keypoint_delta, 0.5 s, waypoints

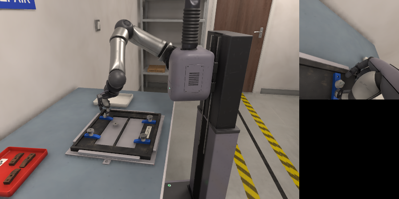R -203 415 818, 0 100 0, -69 0 72, 20, tips 13 17 104, 13 61 105, 6 37 57, -8 34 51. Base. Camera 458, 0 40 92, 100 0 0

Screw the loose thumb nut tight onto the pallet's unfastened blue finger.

R546492458514500512486500486t500499500i500501500m499499505r500500504 B500500500
